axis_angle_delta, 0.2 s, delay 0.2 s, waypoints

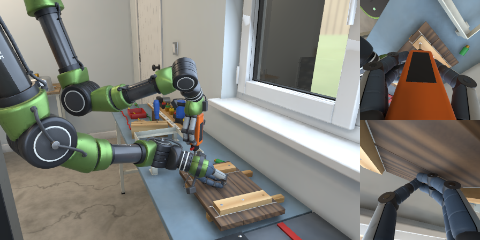R 603 33 58, 73 21 -65, -56 74 -38, 0, tips 0 -5 144, 12 3 144, -12 5 146. L 532 119 183, 1 0 -100, 63 77 0, 35, tips 0 27 144, 12 -26 146, -12 -25 146. Base. Camera 344 -666 511, 16 94 -31, 99 -17 0

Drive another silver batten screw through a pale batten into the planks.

right position: 0.0 0.0 -0.3; rotation: -0.07 0.99 -0.07 0.7; thumb: 0.0 0.2 -0.1; index: 0.0 0.5 0.2; middle: 0.0 -0.1 0.0
left position: 0.0 0.0 0.5; rotation: -0.38 0.30 -0.88 0.6; gripper: 2.1; thumb: 0.0 -3.4 -1.5; index: 0.0 2.9 -1.0; middle: 0.0 2.7 -1.0
base: 0.0 0.0 0.0
